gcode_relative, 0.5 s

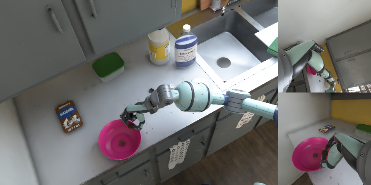R 692 -180 80, 12 56 -82, 97 -24 -2, 12, tips 17 27 107, 18 64 108, 6 44 67, -10 41 60. L 497 183 339, 22 -96 15, -97 -20 16, 96, tips 15 12 123, 21 -106 124, 4 -106 125, -13 -107 122. Camera 422 225 1086, 24 -48 -84, -95 -29 -10

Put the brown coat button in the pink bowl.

T1 G91 G1 X30.1 Y51.8 Z-26.9 A-4.0 B0.9 C0.1 S8.8
T2 G91 G1 X-0.1 Y0.0 Z0.0
